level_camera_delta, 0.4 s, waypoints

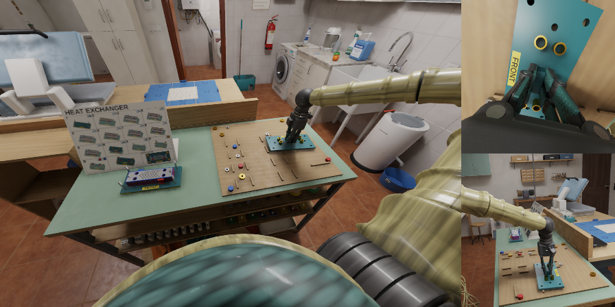R 331 547 649, 0 100 0, 9 0 -100, 16. Base. Head -19 46. Camera 597, 0 71 70, 100 0 0

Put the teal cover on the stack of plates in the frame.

R495439498500497500492 B500500500
